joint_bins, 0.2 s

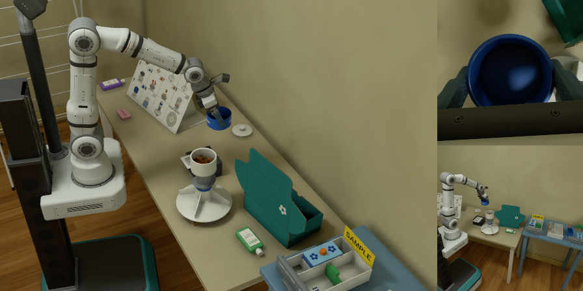R joints 2 2 119 1 35 0, 542 -12 313, 42 -1 -91, -3 -100 -1, 91. Torso joints 421. Base. Camera 198 -1514 1409, 17 76 -62, 98 -21 1

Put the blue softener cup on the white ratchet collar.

151 117 135 131 131 124 188 128 128 128 128
